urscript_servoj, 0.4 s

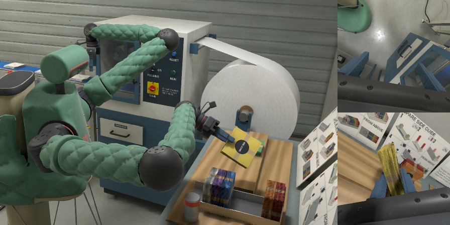R joints 111 43 -100 128 42 -98 -124, 749 -158 224, 85 -30 -44, 5 -78 63, 31. L joints 123 12 57 132 50 86 28, 80 649 282, 0 0 -100, 0 100 0, 110. Torso joints 518. Base. Camera 451 -1373 837, 4 92 -38, 100 -3 4
servoj([1.9454, 0.7527, -1.7395, 2.2272, 0.7412, -1.7156, -2.1638]) # right
rq_move(183) # right
servoj([2.1430, 0.2161, 0.9898, 2.2967, 0.8780, 1.4976, 0.4887]) # left
rq_move(0) # left
set_torso([0.518])
set_base([0.000, 0.000, 0.0000])

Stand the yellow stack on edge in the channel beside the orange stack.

servoj([1.8600, 0.8359, -1.5347, 2.1773, 0.9587, -1.6879, -1.7778]) # right
rq_move(192) # right
servoj([2.1424, 0.2158, 0.9905, 2.2974, 0.8789, 1.4971, 0.4888]) # left
set_base([0.000, 0.000, 0.0001])
